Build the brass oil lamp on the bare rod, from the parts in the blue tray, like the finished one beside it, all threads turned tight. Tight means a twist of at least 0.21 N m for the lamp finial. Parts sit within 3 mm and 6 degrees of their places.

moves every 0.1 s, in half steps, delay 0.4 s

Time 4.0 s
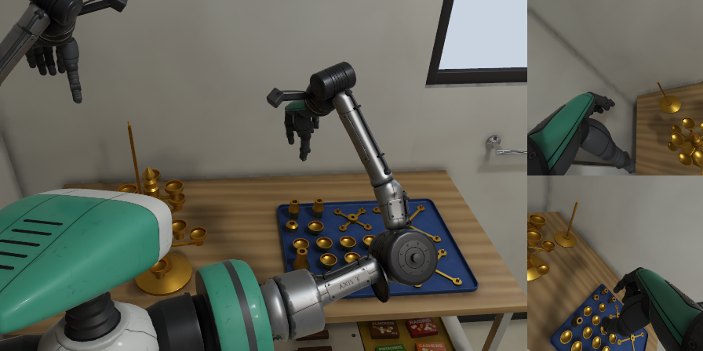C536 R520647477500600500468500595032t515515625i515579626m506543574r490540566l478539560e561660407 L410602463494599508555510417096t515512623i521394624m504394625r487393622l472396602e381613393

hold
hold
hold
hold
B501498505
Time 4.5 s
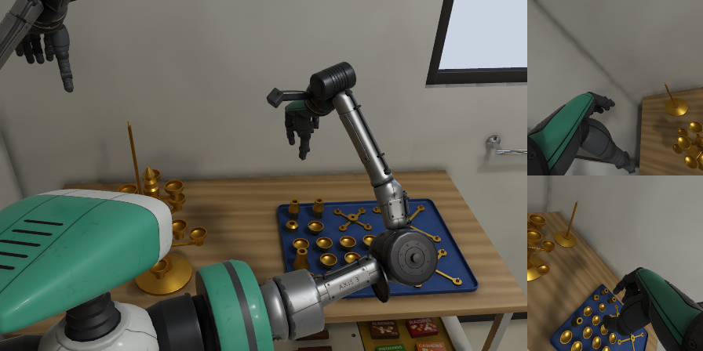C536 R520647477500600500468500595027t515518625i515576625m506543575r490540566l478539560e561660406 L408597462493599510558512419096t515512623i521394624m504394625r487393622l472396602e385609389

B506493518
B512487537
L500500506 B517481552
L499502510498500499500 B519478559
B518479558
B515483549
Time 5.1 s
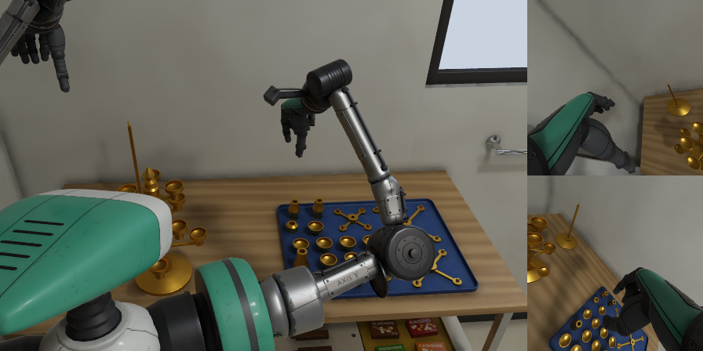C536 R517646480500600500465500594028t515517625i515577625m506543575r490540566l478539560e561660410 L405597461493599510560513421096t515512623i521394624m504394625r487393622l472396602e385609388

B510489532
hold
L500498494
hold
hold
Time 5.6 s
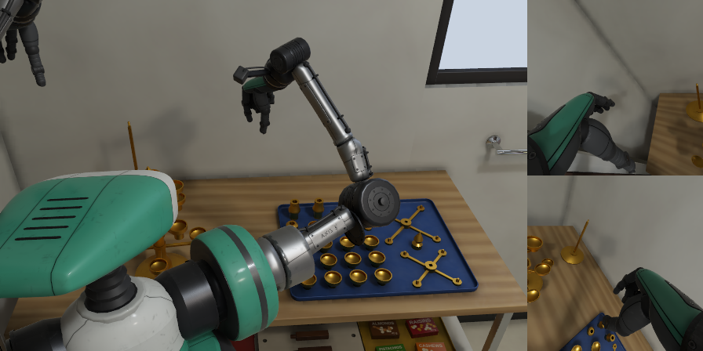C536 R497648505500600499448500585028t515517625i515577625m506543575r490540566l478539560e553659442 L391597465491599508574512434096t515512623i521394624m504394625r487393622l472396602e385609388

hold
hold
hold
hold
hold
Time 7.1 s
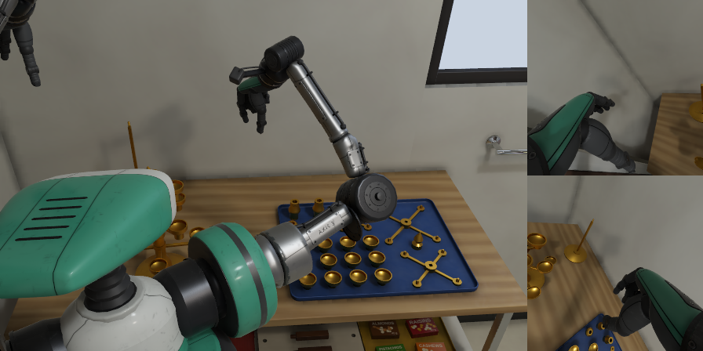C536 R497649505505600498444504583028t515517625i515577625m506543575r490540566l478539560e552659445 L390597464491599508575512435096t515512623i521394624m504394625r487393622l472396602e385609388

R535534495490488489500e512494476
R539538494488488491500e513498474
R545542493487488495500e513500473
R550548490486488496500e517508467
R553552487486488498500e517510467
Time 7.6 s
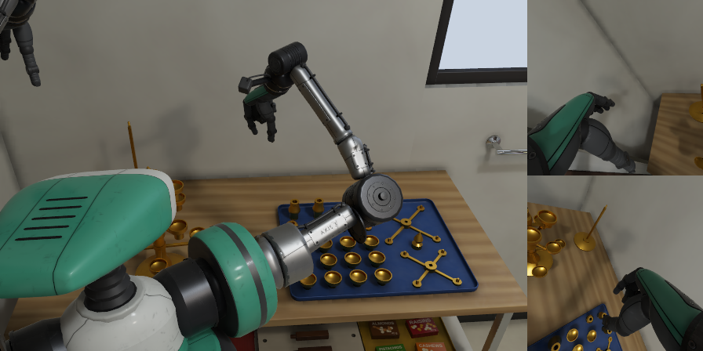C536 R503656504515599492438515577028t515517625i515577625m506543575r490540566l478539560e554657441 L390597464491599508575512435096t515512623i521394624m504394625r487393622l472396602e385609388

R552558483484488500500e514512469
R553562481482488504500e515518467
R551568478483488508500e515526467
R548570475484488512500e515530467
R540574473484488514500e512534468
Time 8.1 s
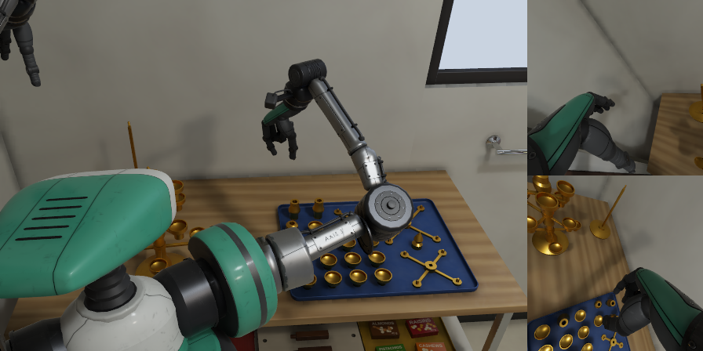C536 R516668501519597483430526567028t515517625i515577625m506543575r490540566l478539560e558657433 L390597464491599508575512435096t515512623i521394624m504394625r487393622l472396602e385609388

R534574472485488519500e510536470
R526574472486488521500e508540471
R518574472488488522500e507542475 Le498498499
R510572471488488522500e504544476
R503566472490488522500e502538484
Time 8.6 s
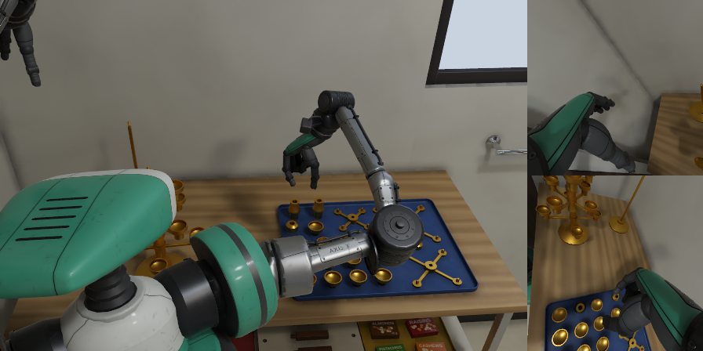C536 R528687495512595471421527555028t515517625i515577625m506543575r490540566l478539560e562664424 L390597464491599508575512435096t515512623i521394624m504394625r487393622l472396602e385609388

R496564474492488521500e500538484
R492556477494490521500e500536485
R489550480495492519500e499532489
R490540483495492517500e496528493
R490534485496494514500e497522497
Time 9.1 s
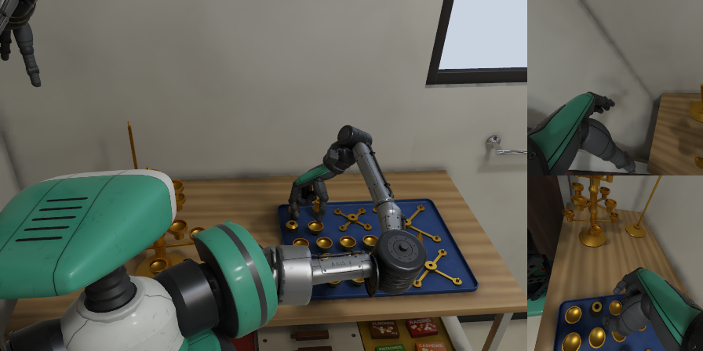C536 R530706487497592462411515543028t515517625i515577625m506543575r490540566l478539560e563675418 L390597464491599508575512435096t515512623i521394624m504394625r487393622l472396602e385610388

R490524489497496510500e497518495
R492516492498496506500e498510499
R497508495499498504500e499508498
R498502499
hold
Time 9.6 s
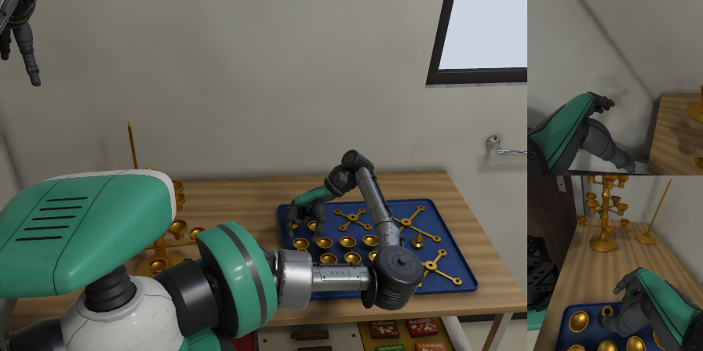C536 R527716483486590458407503537028t515517625i515577625m506543575r490540566l478539560e563682415 L390597464491599508575512435096t515512623i521394624m504394625r487393622l472396602e385610388

hold
hold
R505512497
R510526494502502501500
R509536496
R504538499500502500500t500504500i500497500
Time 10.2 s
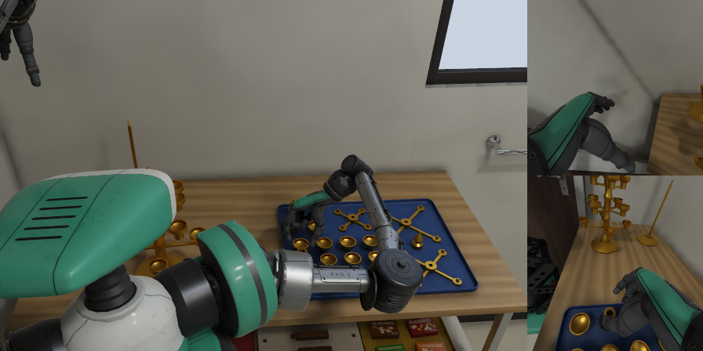C536 R526719482484589457406500535028t515517625i515577625m506543575r490540566l478539560e562684415 L390597464491599508575512435096t515512623i521394624m504394625r487393622l472396602e385609388

R500538500t500510500i500492500
R500532500t500513500i500488500
R501518498t500511500i500488500
R501506498t500503499i500496499m500500499
R500500500t501507497i501494497m500500497r500501498l501500498
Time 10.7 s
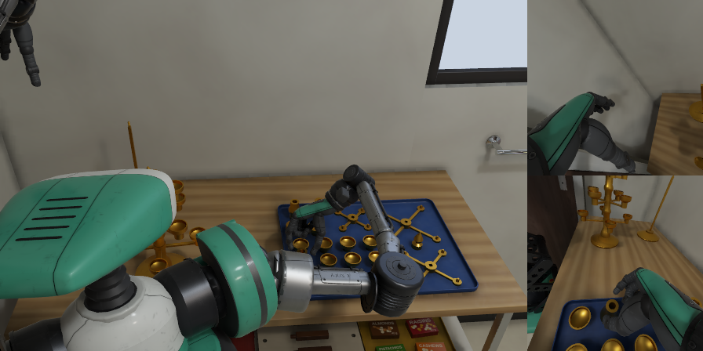C536 R527725481483589458407500536027t515518625i515576625m506543575r490540566l478539560e562685414 L390597464491599508575512435096t515512623i521394624m504394625r487393622l472396602e385609388

Rt501513495i502488495r500500497
Rt501515496i502486496m500500497r500500497l501500497
Rt501515496i502486496m500500497r500500497
Rt501515496i502485496m500500497r500500497l501500497
Rt501516495i502484495m500500497r500500497
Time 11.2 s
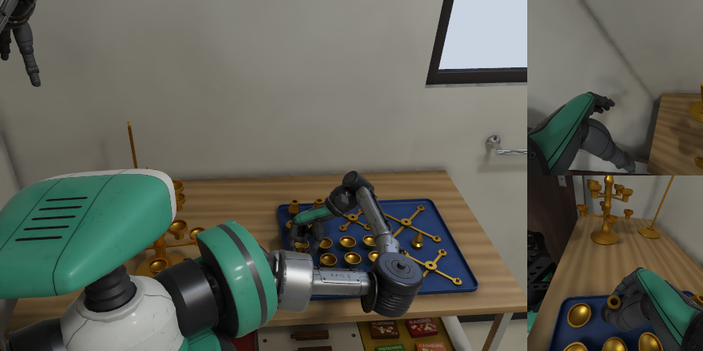C536 R527730481483589457407500536011t515529624i515565625m506543573r490540566l479539559e562685413 L390597464491599508575512435096t515512623i521394624m504394625r487393622l472396602e385609388

Rt501517495i502483495m500500497r500500497l500500498
Rt502518495m500500497r500500497l500500498
Rt502518494i503483494m500500497l500500498
Rm500500497r500501498l500501498
R500496500
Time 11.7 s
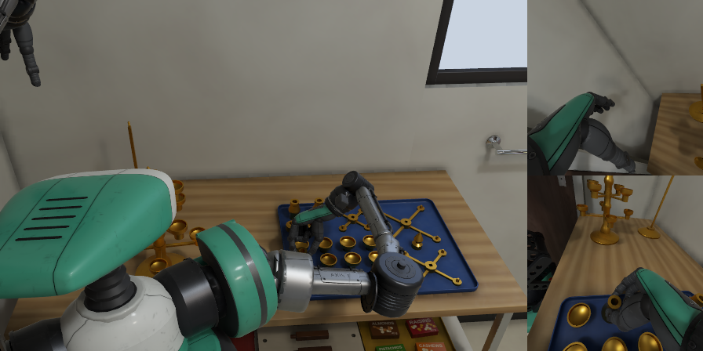C536 R527730481483589458407500537008t515530624i515564625m506544568r490540560l479539555e562685413 L390597464491599508575512435096t515512623i521394624m504394625r487393622l472396602e385609388

R500492500m500501498
R496482501r499501499l500501499
R489466503
R472450513500504500500e499500512
R449432528500508500500t503518494r500502499l500501500
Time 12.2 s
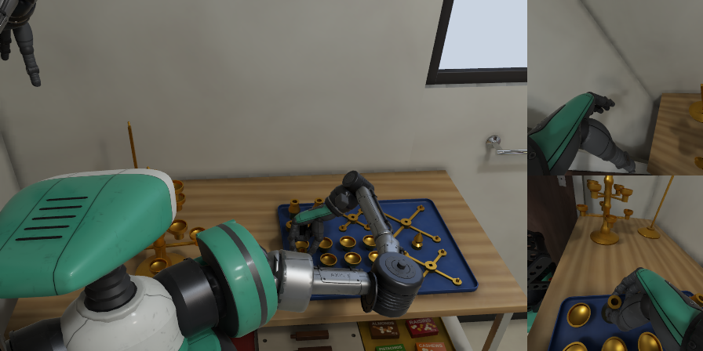C536 R527730481483589458407500537008t515531624i516564625m506544564r490541557l479540552e562685413 L390597464491599508575512435096t515512623i521394624m504394625r487393622l472396602e385609388

R430426539500510500500
R420426543500510500500
R416430544500510500500
R416430544502512501500
R416432544502512501500
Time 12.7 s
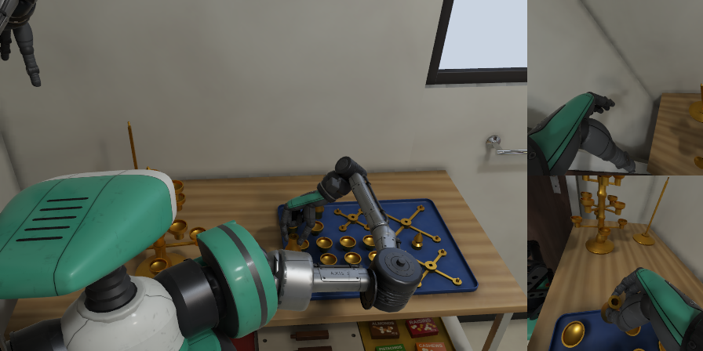C536 R520718485482589458408500540008t515531624i516564625m506545563r490542556l478542551e562684416 L390597464491599508575512435096t515512623i521394624m504394625r487393622l472396602e385610388

R416432544499512502500
R416432546499512502500
R416432546502512501500
R416432544502512501500
R416432544502512501500
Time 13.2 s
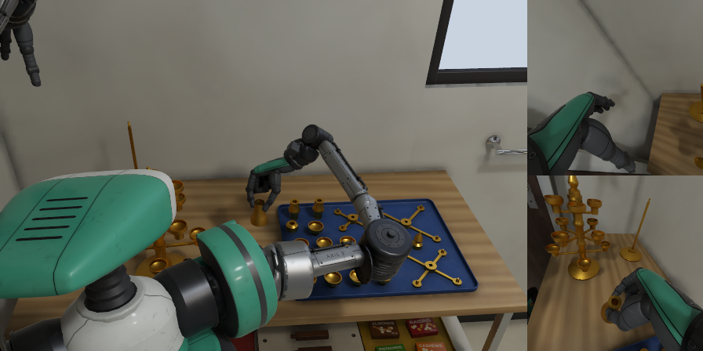C536 R501702496479589460412501548008t515531624i516564625m506545563r490543556l478542551e560678430 L390597464491599508575512435096t515512623i521394624m504394625r487393622l472396602e385610388

R416432544500512500500
R416432544499512502500
R416432544501510502500e446456556
R416434546502512501500e439450552
R414434546502512501500e435448549
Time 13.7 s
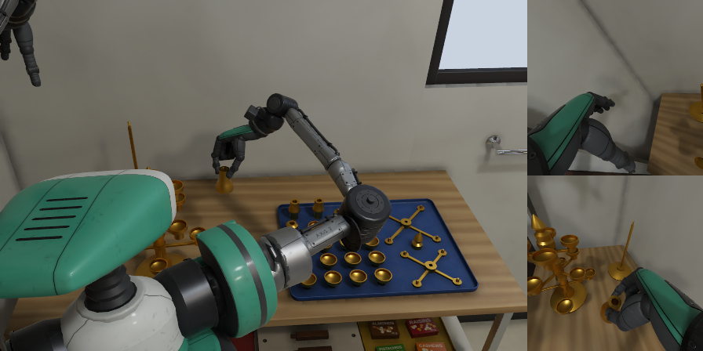C536 R477684510474589462418501557008t515531624i516564625m506545563r490543556l478542551e552669447 L390597464491599508575512435096t515512623i521394624m504394625r487393622l472396602e385610388

R414440546500512500500e428454547
R411444549502512501500e423452542
R408450550502514501500
R406454550502514501500
R404462549500514500500
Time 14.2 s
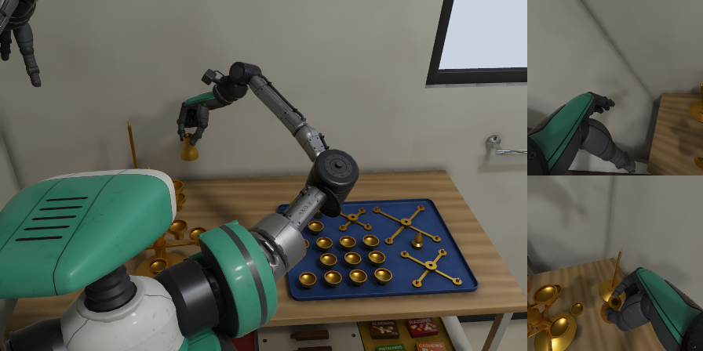C536 R455667522470589465424500565008t515531624i516564625m506545563r490543556l478542551e537658462 L390597464491599508575512435096t515512623i521394624m504394625r487393622l472396602e385610388

R404468551502514501500
R403476553502514501500t504518494
R418486545502512501500
R442502532502508501500
R468508520502506501500
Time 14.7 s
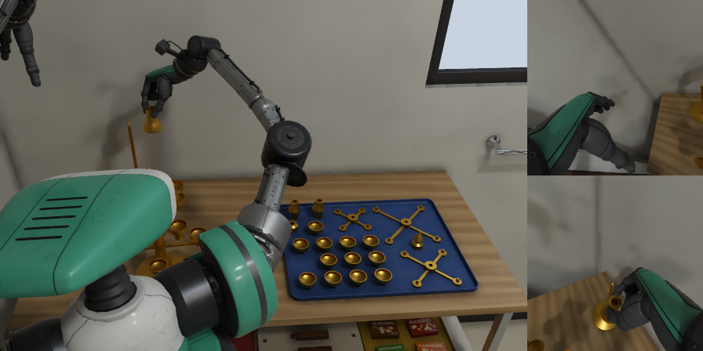C536 R433656534467589468431501572008t515531624i516564625m506545563r490543556l478542551e514647472 L390597464491599508575512435096t515512623i521394624m504394625r487393622l472396602e385609388

hold
hold
hold
hold
hold
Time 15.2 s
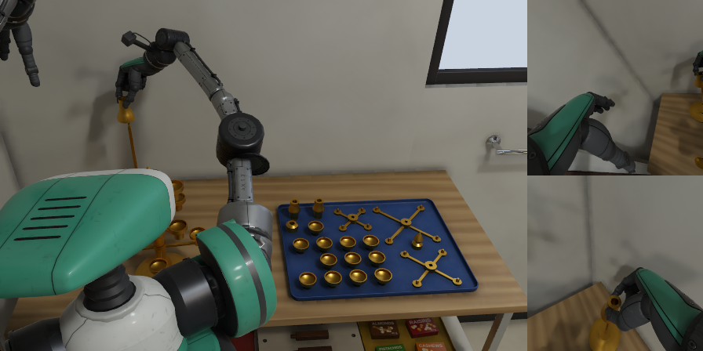C536 R414654544464589471438501578008t516531624i516564625m506545563r490543556l478542551e490644475 L389597464491599508575512435096t515512623i521394624m504394625r487393622l472396602e385609388

hold
R501494498
hold
hold
hold
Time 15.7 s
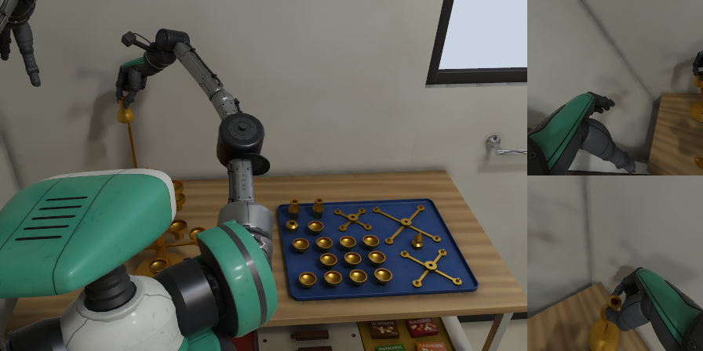C536 R414654544464589471438500578008t516531624i516564625m506545563r490543556l478542551e490644475 L390597464491599508575512435096t515512623i521394624m504394625r487393622l472396602e385609388

R502508499502500501500e515496498
R506522500504500499500e526506503
R506528500e529512501
R504528501e520516503
R502530499e515512506
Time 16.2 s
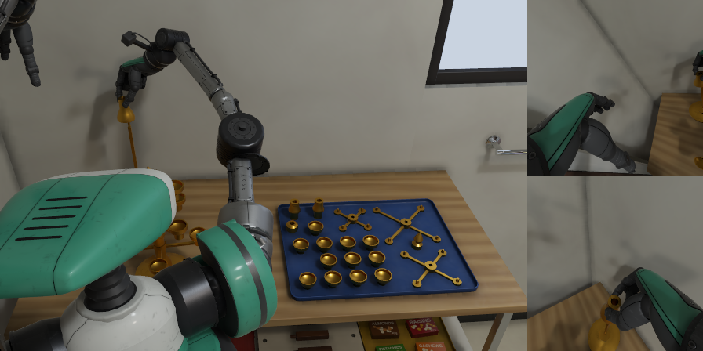C536 R414654544464589471438500578008t516531624i516564625m506545563r490543556l478542551e489644475 L390597464491599508575512435096t515512623i521394624m504394625r487393622l472396602e385609388

R501534498e518512503
R501552498
R501572498
R502586501
R502592501t501518494
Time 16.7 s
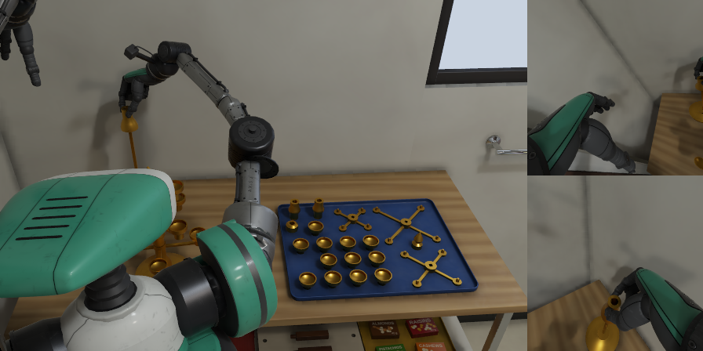C536 R415662545465590473438499578008t517531624i516564625m506545563r490543556l478542551e495646475 L390597464491599508575512435096t515512623i521394624m504394625r487393622l472396602e385609388

R502594499e521536506
R502596499e517534505
R502596499e514532504
R502598501e507536504
R502594501499500502500e503536505
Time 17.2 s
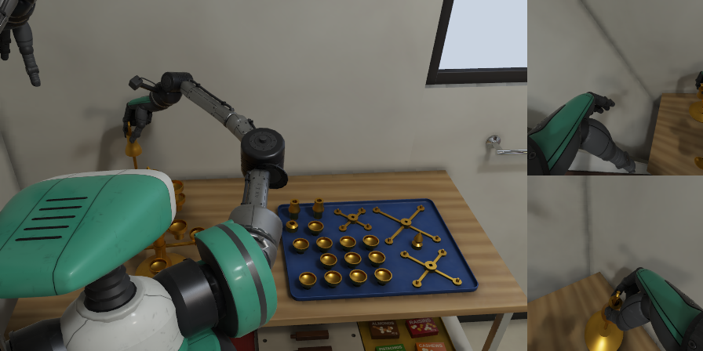C536 R415683545465590473438499578007t517532624i516563624m506545563r490543556l478542551e502654477 L390597464491599508575512435096t515512623i521394624m504394625r487393622l472396602e385610388

R502588501e501534502
R502574499
R502556501
R502538501
R501526498t501513496i501487496
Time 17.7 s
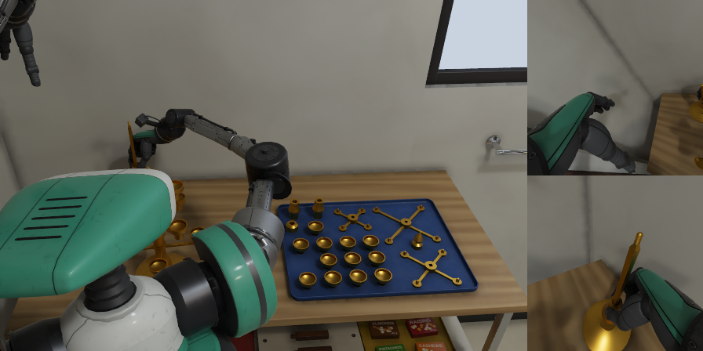C536 R414709545464589473438499578007t516532624i516563624m506545563r490543556l478542551e504663478 L390597464491599508575512435096t515512623i521394624m504394625r487393622l472396602e385609388

R502512499t500504499i500496499
Rt500499500i500501500
R502500501t500499500i501501500
Rt500498500i501501500
Rt500498500i500502500
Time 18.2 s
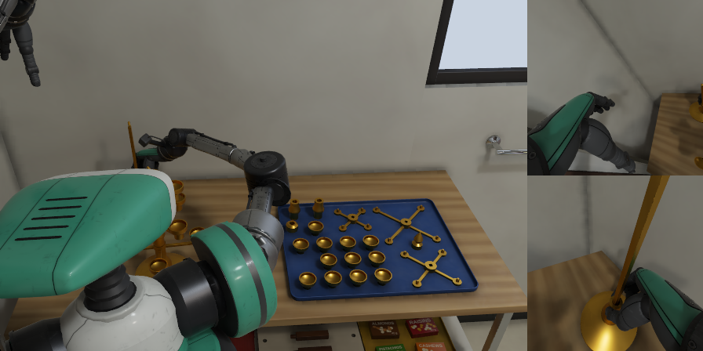C536 R414721545464589473438499578007t516532624i516563625m506545563r490543556l478542551e504669478 L390597464491599508575512435096t515512623i521394624m504394625r487393622l472396602e385609388

Rt500493500i500506500m500500502r500499501l500499501
Rt499489500i499510500m500499506r500499502l500500503
Rr500498506l500499504
Rt499494500m500500506r500499504l501498506
Rm500500506
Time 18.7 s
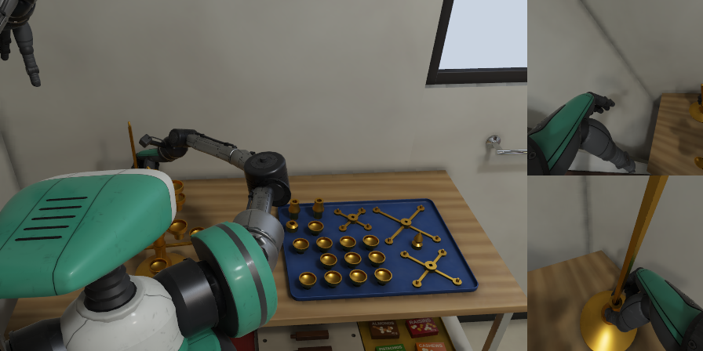C536 R415721545464589473438499578011t516529624i516566625m506545563r490543556l478542551e504669478 L390597464491599508575512435096t515512623i521394624m504394625r487393622l472396602e385609388

Rt500498501r500498503l500500502
Rm500500503r500498503l500500502
Rr500499503
hold
Rr500501501
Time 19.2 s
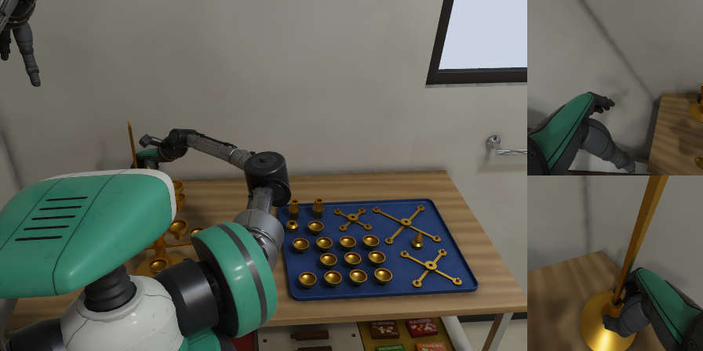C536 R415721545464589473438499578027t515518624i515576625m506544572r490541561l478540558e504669478 L390597464491599508575512435096t515512623i521394624m504394625r487393622l472396602e385609388

Rr500501501
R502498501r500501501
R518492511
R538486520500504500500
R569482520501512498500
R594478512501522498500e576478479
R610480500501530498500e598474466
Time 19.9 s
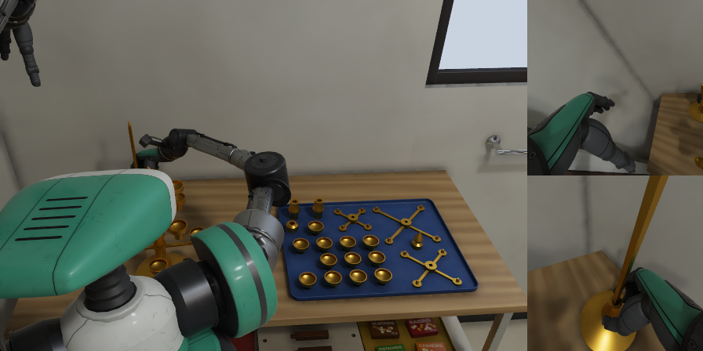C536 R415721545464589473438499578028t515517625i515576625m506544574r490540566l478540559e504669478 L390597464491599508575512435096t515512623i521394624m504394625r487393622l472396602e385609388

R613484486500534500500e605482455
R613488478501536498500e603494446
R611486479501538498500e594498440
R611488479501538498500
R611490479501538498500
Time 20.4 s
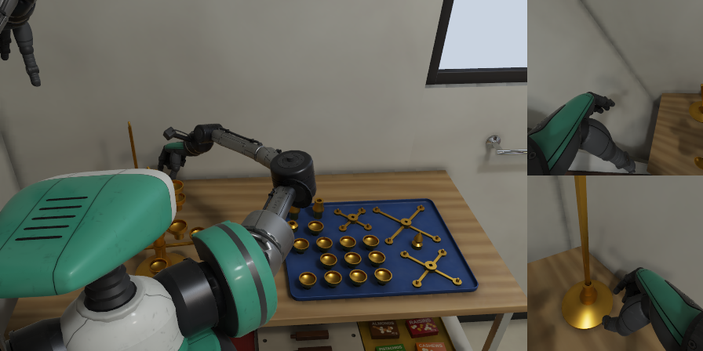C536 R436717548461590480452499588028t515517625i515576625m506544574r490540566l478540559e518666474 L390597464491599508575512435096t515512623i521394624m504394625r487393622l472396602e385610388

R611490479499538498500
R610488481499538498500t500498500i500502501
R610488481499536498500
R612488482499536498500
R612488482499538498500e536530435
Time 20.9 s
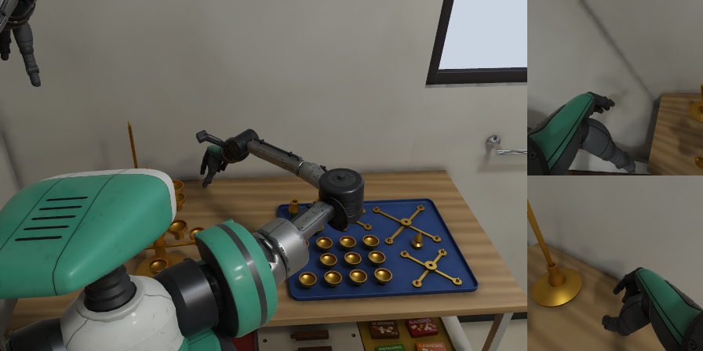C536 R465714543457590495485498599028t515517625i515576625m506544574r490540566l478540559e543667458 L390597464491599508575512435096t515512623i521394624m504394625r487393622l472396602e384609388

R611492479499538498500e531532438
R610496481499538498500
R612500482499538498500
R612502482499538498500
R610504481499538498500e513518450
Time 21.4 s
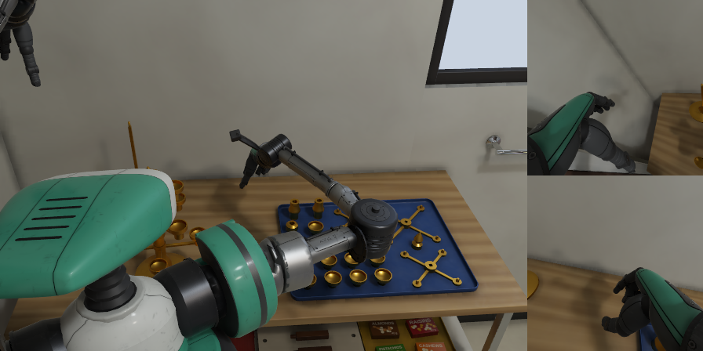C536 R491712539458591507515499599031t515515625i515578626m506544574r490540566l478540559e556674440 L390597464491599508575512435096t515512623i521394624m504394625r487393622l472396602e385609388

R608506481499538498500e510518455
R608510481499538498500e506518460
R610516481499538498500
R608516483499538498500
R608518483499538498500
